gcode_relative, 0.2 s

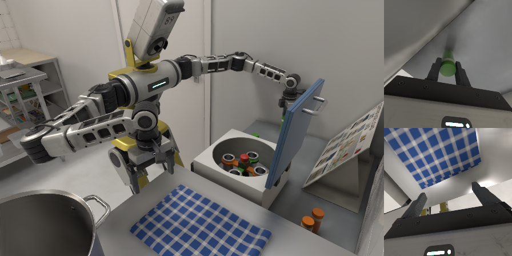R 390 -310 217, 0 0 -100, -17 -98 0, 110. L 487 507 84, 0 0 -100, 63 -78 0, 33. Base. Camera 837 -663 714, -55 66 -51, 78 63 -3

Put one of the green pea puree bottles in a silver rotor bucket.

T2 G91 G1 X2.5 Y-33.1 Z20.9 A0.0 B-0.1 C-5.4 S0.3
